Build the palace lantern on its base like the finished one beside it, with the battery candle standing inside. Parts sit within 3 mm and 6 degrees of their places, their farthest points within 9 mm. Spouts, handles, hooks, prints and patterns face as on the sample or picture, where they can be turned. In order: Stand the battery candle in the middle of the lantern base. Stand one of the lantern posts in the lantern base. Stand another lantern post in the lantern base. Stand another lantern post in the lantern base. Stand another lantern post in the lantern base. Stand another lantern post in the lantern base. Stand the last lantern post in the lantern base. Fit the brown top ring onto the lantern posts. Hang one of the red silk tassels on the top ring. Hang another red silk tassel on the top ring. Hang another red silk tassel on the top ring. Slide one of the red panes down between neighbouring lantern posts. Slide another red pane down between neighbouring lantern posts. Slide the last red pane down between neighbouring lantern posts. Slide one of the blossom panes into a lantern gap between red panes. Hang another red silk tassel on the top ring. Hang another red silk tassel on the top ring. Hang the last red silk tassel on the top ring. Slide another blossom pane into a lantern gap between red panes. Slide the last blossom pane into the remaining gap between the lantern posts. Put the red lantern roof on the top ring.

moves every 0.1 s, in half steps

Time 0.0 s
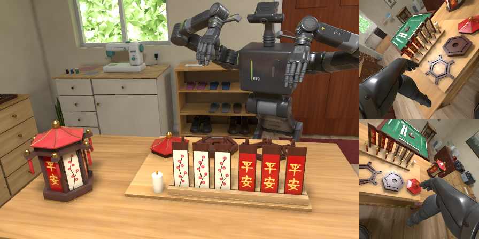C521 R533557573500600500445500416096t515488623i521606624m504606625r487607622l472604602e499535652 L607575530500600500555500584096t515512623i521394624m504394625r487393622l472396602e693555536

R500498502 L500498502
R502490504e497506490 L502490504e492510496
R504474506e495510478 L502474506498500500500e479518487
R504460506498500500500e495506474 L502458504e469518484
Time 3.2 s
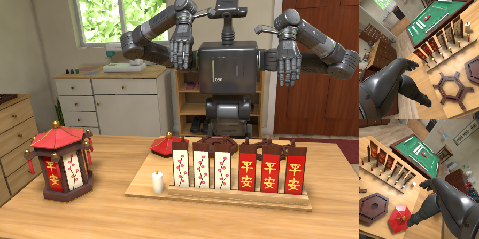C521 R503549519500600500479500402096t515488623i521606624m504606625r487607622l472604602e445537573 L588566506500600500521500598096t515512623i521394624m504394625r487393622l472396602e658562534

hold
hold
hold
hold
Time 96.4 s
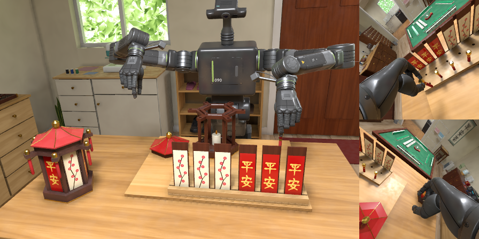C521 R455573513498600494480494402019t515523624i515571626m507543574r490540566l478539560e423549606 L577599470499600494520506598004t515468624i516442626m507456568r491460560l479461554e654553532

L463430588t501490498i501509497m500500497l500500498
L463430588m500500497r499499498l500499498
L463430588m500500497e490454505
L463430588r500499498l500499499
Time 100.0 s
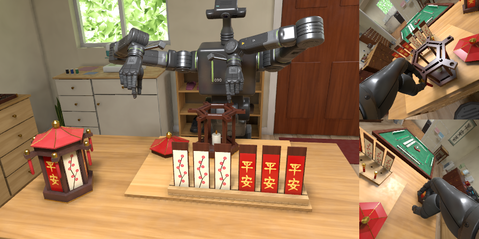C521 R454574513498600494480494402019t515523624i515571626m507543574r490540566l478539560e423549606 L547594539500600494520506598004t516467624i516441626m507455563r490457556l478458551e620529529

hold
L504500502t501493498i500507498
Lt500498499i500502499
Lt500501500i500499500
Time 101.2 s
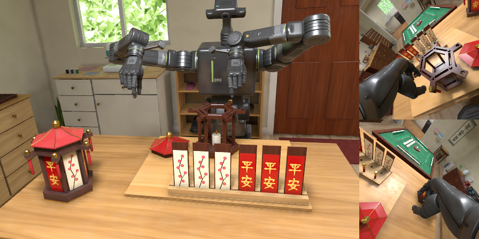C521 R454573513499600494480494402019t515523624i515571626m507543574r490540566l478539560e423549606 L549584531500600494520506598018t515476624i515430626m507456570r490459561l478460556e627527531

L529494397m500501504r500501505e564532501
L530502391r500501503l500500502e556536501
L528504391m499500502r500500502e548534501
L528510393l500500502e538538498
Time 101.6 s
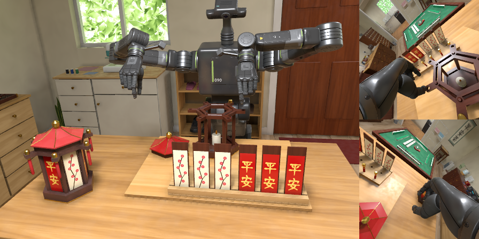C521 R454574513498600494480494402019t515523624i515571626m507543574r490540566l478539560e423549606 L554585509500600495520505598018t515477624i515430626m506457573r491460566l478460558e638534531

L528516393498500502500e530532500
L527530397
L525538399
L525546403
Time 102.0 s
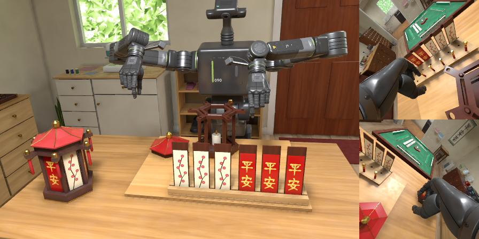C521 R454574513498600494480494402019t515523624i515571626m507543574r490540566l478539560e423549606 L559592487500600495520505598018t515477624i515430626m506457574r490459566l478460559e643542530

L525548405
L525550405498500502500e497532490
L523552407
L518558421
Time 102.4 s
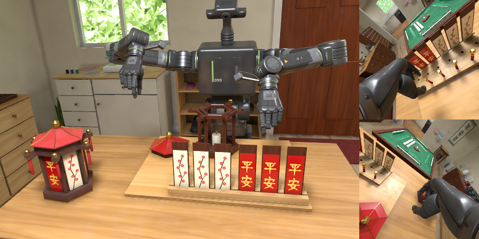C521 R455573513498600494480494402019t515523624i515571626m507543574r490540566l478539560e423549606 L564602468499600494520506598018t515477624i515430626m506457574r490459566l478460559e643549527

L515566439
L508560466
L503544488
L500522500
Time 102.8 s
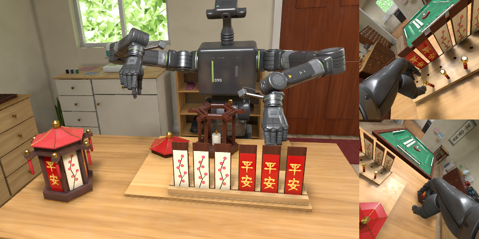C521 R455574513498600494480494402019t515523624i515571626m507543574r490540566l478539560e423549606 L566614461499600494520506598018t515477624i515430626m506457574r490459566l478460559e641556525

hold
hold
L502498502
L502500502t500497500i500504500
L500510502t500495500i500506500
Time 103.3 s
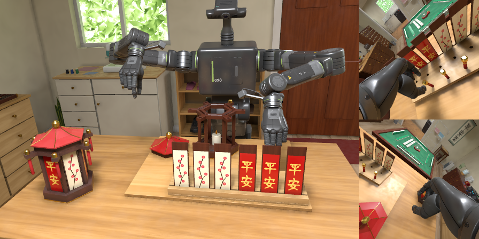C521 R454574513498600494480494402019t515523624i515571626m507543574r490540566l478539560e423549606 L566614461499600494520506598017t515476624i515430626m506457574r490459566l478460559e641557525

L498520504t500495500i500507500
L500522504t500495500i500507500
L502518502t500496500i501507500
L502510500t500496500i501507500
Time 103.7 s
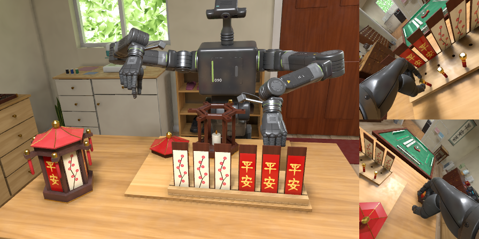C521 R454574513498600494480494402019t515523624i515571626m507543574r490540566l478539560e423549606 L565618461499600494520506598007t515470624i516439626m506457574r490459566l478460559e641559525

Lt500496500i501507500
Lt500499500i500503499
Lt500495498i501507497m500500499r500500498l501500499
Lt500490497i501509496m501500497r500500497l501500497
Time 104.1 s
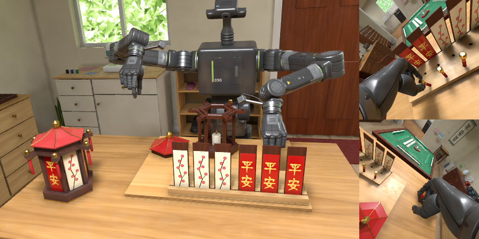C521 R454574513498600494480494402019t515523624i515571626m507543574r490540566l478539560e423549606 L565619461499600494520506598005t515469625i516443626m506457574r490459566l478460559e641559525

L502496502t501490497
L502478502t501489497i501509497m500500497r499500497l501500498e500484502
L502458504m500500497r499500497l500500498e504478504
L499442510m500500497r500500497l500500498e506472506
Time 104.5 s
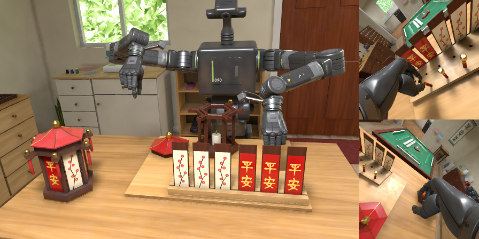C521 R455573513498600494480494402019t515523624i515571626m507543574r490540566l478539560e423549606 L565615461499600494520506598003t515468624i516443625m506456570r490460562l479460556e641557525

L499436522i502510497m500500497r500500497l500500498e504468506
L494424544m500500497r500499497l500499498e507460510
L491424566m500500497l500499498e515460515
L488422577m500500497r500499497l500499498e511458517
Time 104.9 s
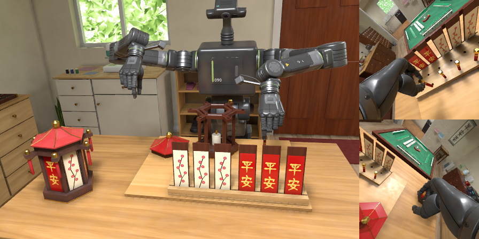C521 R454573513498600494480494402019t515523624i515571626m507543574r490540566l478539560e423549606 L564601469499600494520507598003t515468624i517443626m507456566r490459559l478459553e643550527

L488424579
L488424577t502489497m500499498r500499498l500499499
L488424577
L486422577
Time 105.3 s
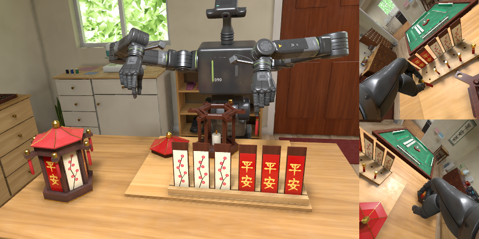C521 R454574513498600494480494402019t515523624i515571626m507543574r490540566l478539560e423549606 L561586485499600493520507598004t515468624i517443626m507455563r490458556l478458551e645541531

L486424579e493450518
L486428583
L487438585
L485458589
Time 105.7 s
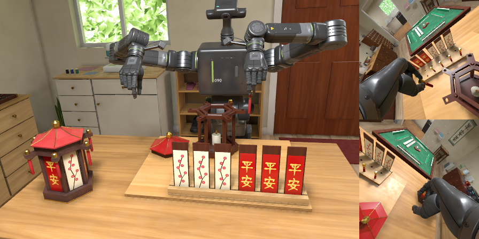C521 R454574513498600494480494402019t515523624i515571626m507543574r490540566l478539560e423549606 L558572502499600493520507598004t515468624i517443626m507455563r490458556l478458551e643532534

L485484585
L491508562
L496520534
L501518512e498498500
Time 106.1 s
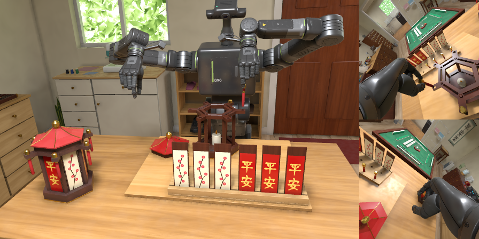C521 R454574513498600494480494402019t515523624i515571626m507543574r490540566l478539560e423549606 L556572515499600493520507598004t515468624i517443626m507455563r490458556l478458551e641529534

hold
hold
hold
L500502500500500498500
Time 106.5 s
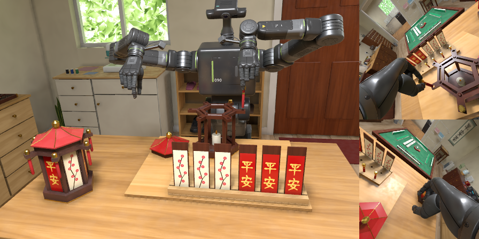C521 R454574513498600494480494402019t515523624i515571626m507543574r490540566l478539560e423549606 L556573515499600494520506598004t515468624i517443626m507455563r490458556l478458551e641528535

L496506498500500496500
L496508498500500496500
L500508500
L504510502
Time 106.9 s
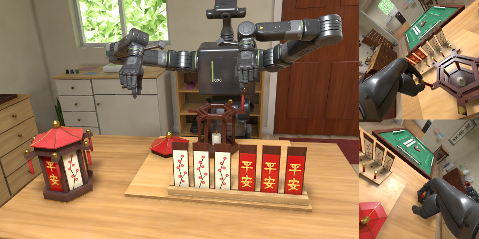C521 R454574513498600494480494402019t515523624i515571626m507543574r490540566l478539560e423549606 L555575514501600494520506598004t515468624i517443626m507455563r490458556l478458551e639528534

L504510502
L504506502
hold
L502498502
hold
L502500502
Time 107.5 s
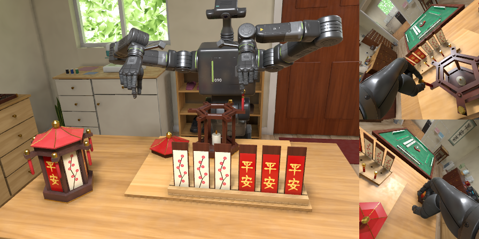C521 R454574513498600494480494402019t515523624i515571626m507543574r490540566l478539560e423549606 L555576514501600494520506598004t515468624i517443626m507455563r490458556l478458551e639529533

L502518502t503489497r500499499
L502540502
L502560502
L504568500
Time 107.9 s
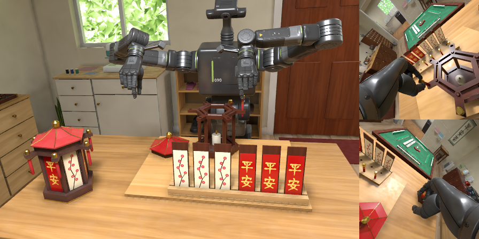C521 R454574513498600494480494402019t515523624i515571626m507543574r490540566l478539560e423549606 L555584514501600494520506598004t517468624i517443626m507455563r490457556l478458551e639533532

L504560500e495524488
L504544502
L502522504
hold
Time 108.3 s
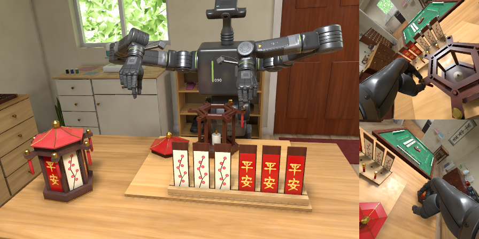C521 R454574513498600494480494402019t515523624i515571626m507543574r490540566l478539560e423549606 L555593514501600494520506598004t517468624i517443626m507455563r490457556l478458551e638537529

hold
L502498500
Lt501492498i501507498
Lt500497499i500503499
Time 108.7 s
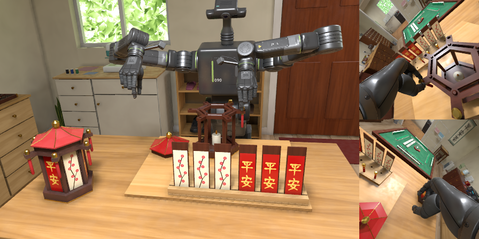C521 R454574513498600494480494402019t515523624i515571626m507543574r490540566l478539560e423549606 L555594514501600494520506598004t517468624i517443626m507455563r490457556l478458551e638537529

L502500502t500501500i500499500
Lt500501500i500499500
Lt500502500i500498500
L504496502t500502500i500498500
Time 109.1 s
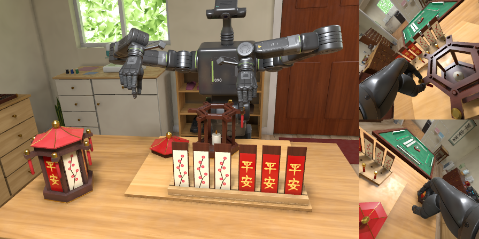C521 R454574513498600494480494402019t515523624i515571626m507543574r490540566l478539560e423549606 L555594514501600494520506598007t516470624i516441626m507455563r490457556l478458551e638537529

L504490502t500506500i499493500m500500502r500501501l500501501
L504474502t499508500i499490499m500501505r500501502l500500503
L502460496t499505500m500501504r500502506l501502505
L499454476t499501500m500502505r500501504l500501503
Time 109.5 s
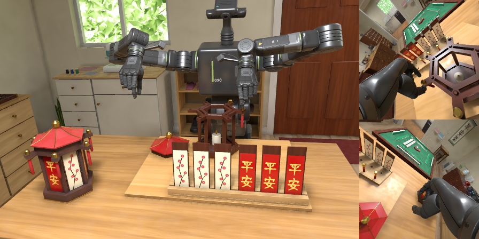C521 R454574513498600494480494402019t515523624i515571626m507543574r490540566l478539560e423549606 L555590514501600494520506598018t516477624i516432625m507456567r490459559l478459554e638535530

L497458450m500500506l501502503
L492478421r500502503l501501503e498506496
L491504405500500502500m500500502r500502503e493516490
L491526401m500500502r500501503e489528483
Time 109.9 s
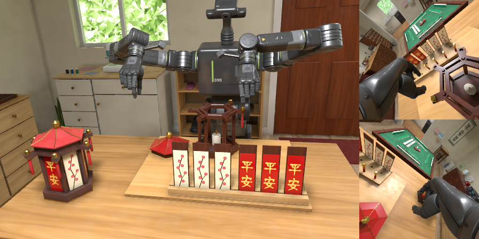C521 R454574513498600494480494402019t515523624i515571626m507543574r490540566l478539560e423549606 L553585500501600495520505598018t515476624i516430625m507457573r490461563l479461558e638536530

L491538403l500500502e485532481
L493550409498500502500r500499501l500500501e481540479
L493554413498500504500r500499501e481538481
L492558415r500499501
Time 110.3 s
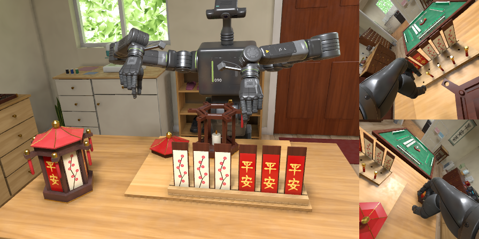C521 R454574513498600494480494402019t515523624i515571626m507543574r490540566l478539560e423549606 L551595481500600495520505598018t515476624i516430625m507457574r491460565l479461559e634543526

L492560415
L494564432
L497568452498500502500
L499560476
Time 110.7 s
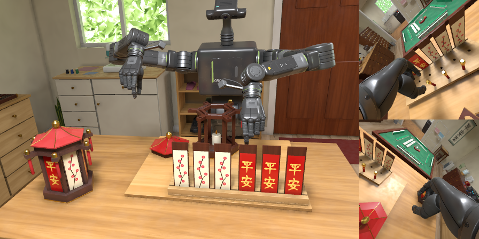C521 R454574513498600494480494402019t515523624i515571626m507543574r490540566l478539560e423549606 L549608466499600494520506598018t515476624i515430625m507457574r491460566l479461559e629552522

L501544490
L502522500e494506498
hold
hold
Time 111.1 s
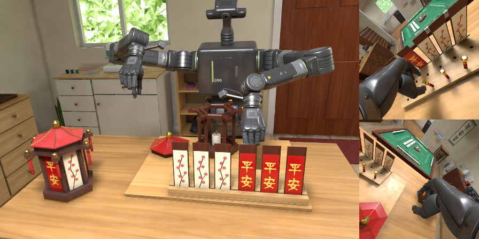C521 R454573513498600494480494402019t515523624i515571626m507543574r490540566l478539560e423549606 L549614465499600494520506598018t515476624i515430625m507457574r491460566l479461559e628554522

hold
L500508500t500497500i500501500
L500518502t500495500i500503500
L500524502t500495500
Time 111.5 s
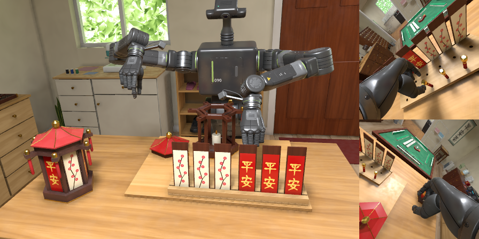C521 R454574513498600494480494402019t515523624i515571626m507543574r490540566l478539560e423549606 L549616465499600494520506598015t515473624i516431625m507457574r491460566l479461559e628555521

L500520502t500495500i500504500
Lt500496500
Lt500496500i500504500
Lt500496500i500504500
